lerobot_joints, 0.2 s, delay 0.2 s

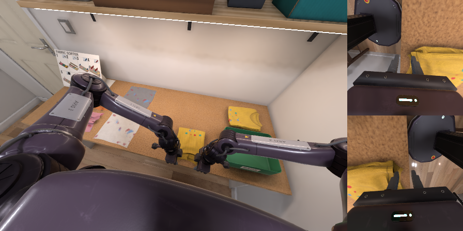R joints 72 37 -113 114 -52 -19 69, 308 -63 38, -6 22 -97, -100 0 6, 34. L joints 80 31 -121 113 -46 -16 75, 308 50 37, -6 -22 -97, 100 -1 -6, 33. Torso joints 792. Base. Camera 126 19 713, 57 15 -81, 26 -97 0
{"right_j1.pos": 72.1, "right_j2.pos": 36.8, "right_j3.pos": -112.5, "right_j4.pos": 113.7, "right_j5.pos": -52.1, "right_j6.pos": -19.0, "right_j7.pos": 69.3, "right_grip.pos": 31, "left_j1.pos": 79.7, "left_j2.pos": 30.7, "left_j3.pos": -121.5, "left_j4.pos": 113.3, "left_j5.pos": -46.1, "left_j6.pos": -15.8, "left_j7.pos": 74.7, "left_grip.pos": 30, "t1.pos": 791.7, "forward.pos": 0.0, "left.pos": 0.0, "turn_left.pos": 0.0}

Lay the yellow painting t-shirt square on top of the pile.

{"right_j1.pos": 74.3, "right_j2.pos": 39.3, "right_j3.pos": -111.9, "right_j4.pos": 119.7, "right_j5.pos": -53.6, "right_j6.pos": -23.8, "right_j7.pos": 71.5, "right_grip.pos": 44, "left_j1.pos": 82.2, "left_j2.pos": 32.4, "left_j3.pos": -120.6, "left_j4.pos": 119.0, "left_j5.pos": -48.3, "left_j6.pos": -20.9, "left_j7.pos": 77.8, "left_grip.pos": 44, "t1.pos": 791.6, "forward.pos": 0.2, "left.pos": 0.1, "turn_left.pos": 0.0}
